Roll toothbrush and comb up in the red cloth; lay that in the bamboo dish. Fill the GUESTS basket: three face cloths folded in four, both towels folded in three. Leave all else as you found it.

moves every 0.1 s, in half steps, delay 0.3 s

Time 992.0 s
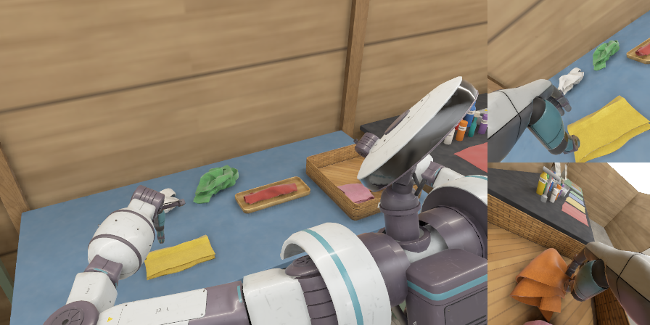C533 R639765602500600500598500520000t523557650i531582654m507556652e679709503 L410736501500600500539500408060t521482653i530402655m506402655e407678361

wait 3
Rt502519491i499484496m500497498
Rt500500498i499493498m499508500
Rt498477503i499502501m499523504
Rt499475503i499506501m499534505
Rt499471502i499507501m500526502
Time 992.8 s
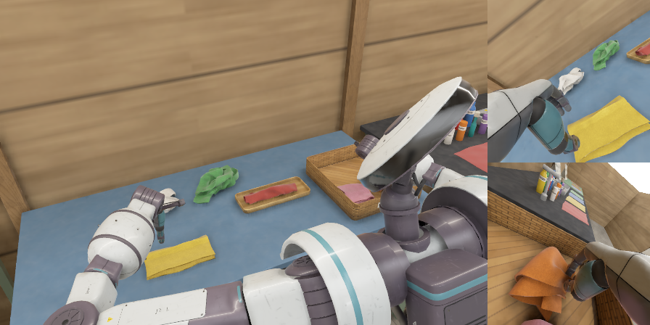C533 R639767602500600500598500520000t523557650i531582654m507556652e680709502 L410736501500600500539500408060t521482653i530402655m506402655e407678361

Rt500483501i500507501m500513499
Rt500494500i500505500m500502498
hold
Rt500502500
Ri500501500
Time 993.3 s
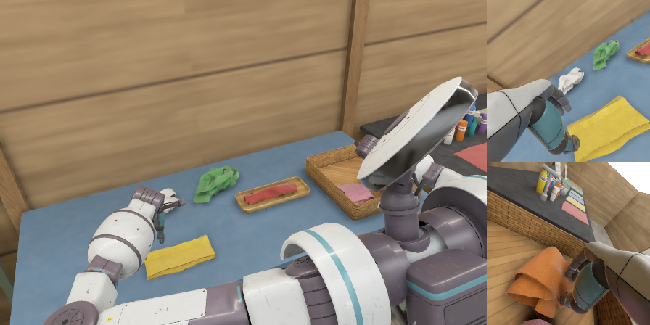C533 R639767602499600500598500520041t521527653i530588655m506588655e680709502 L410736501500600500539500408060t521482653i530402655m506402655e407678361

hold
Rt500501500
Rt500505500i500498500m500499500
Rt500508499i500495500m500498500
Rt500509498i500494499m500497499
Rt500505499m500497500
Rt500501500i500498500
Rt500498501i500501501
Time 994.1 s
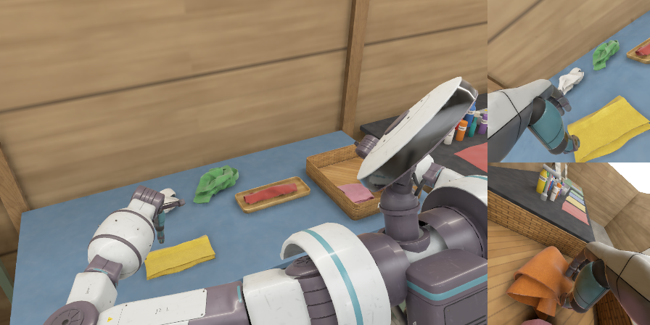C533 R639767602499600500598500520037t522531653i530589655m506587654e680709502 L410736501500600500539500408060t521482653i530402655m506402655e407678361

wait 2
R500494500i500499500m500499500
R500488500
R500484500t500499500
R498482501499500498500
R500478500
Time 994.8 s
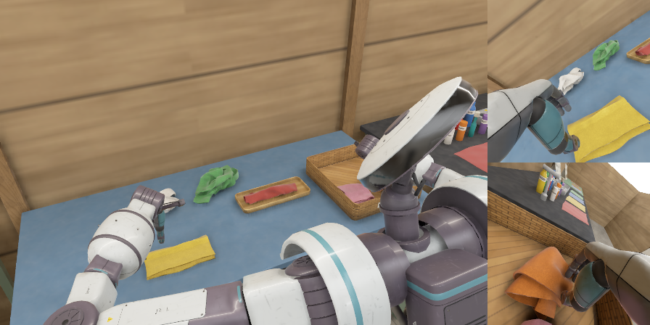C533 R639767602499600500598500520031t521534653i530586655m506584654e680709503 L410736501500600500539500408060t521482653i530402655m506402655e407678361

R499478498t500495500i500503500m500504500
R500484500m500505500
R500490500i500503500
R500494500
hold
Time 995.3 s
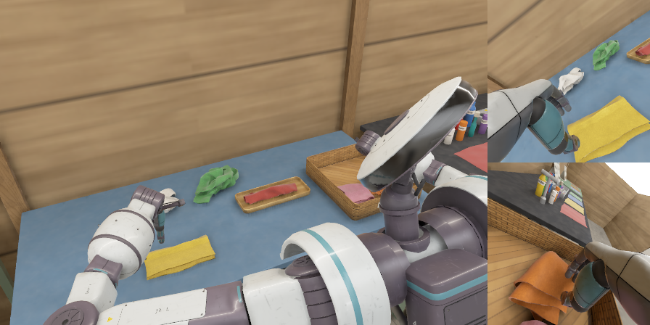C533 R639761602500600500598500520032t521532653i530585655m506584654e680707503 L410736501500600500539500408060t521482653i530402655m506402655e407678361

hold
hold
R500496509500498500500
R497492519
R494488527500498500500
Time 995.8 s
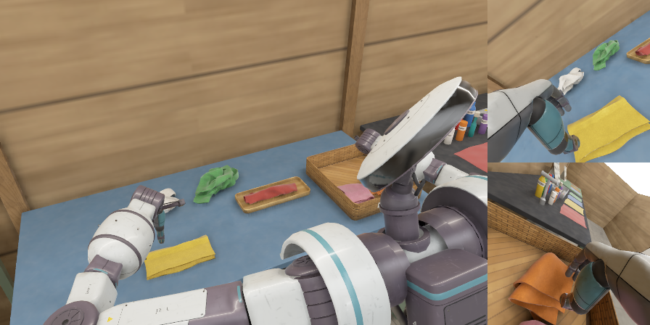C533 R639760602500600500598500520040t521528653i530588655m506589654e680706503 L410736501500600500539500408060t521482653i530402655m506402655e407678361

R492490532500498500500
R489494535
R491496539502498499500
R491500539502496499500e471488519
R491500539
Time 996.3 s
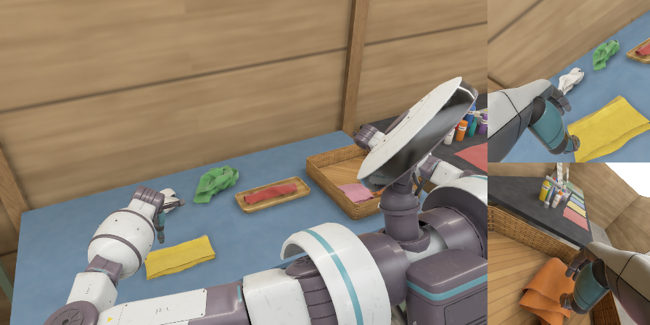C533 R637757608500600500598500522040t521528653i530588655m506589654e676705506 L410736501500600500539500408060t521482653i530402655m506402655e407678361

R491502539
R490508537500498500500
R491516530
R492524521504500498500
R496532511503500497500
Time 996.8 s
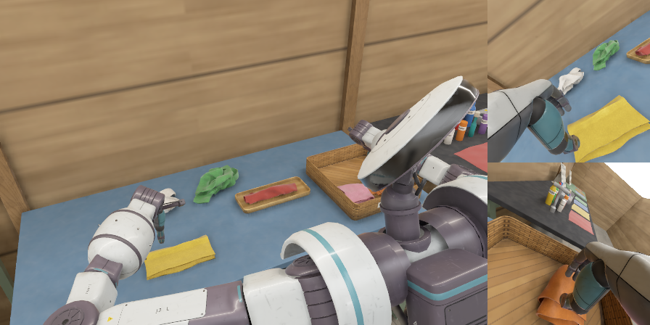C533 R635758619500600499597500524040t521528653i530588655m506589654e667703512 L410736501500600500539500408060t521482653i530402655m506402655e408678361

R498532505
R501526502
R500518500502500499500
R500510500
hold
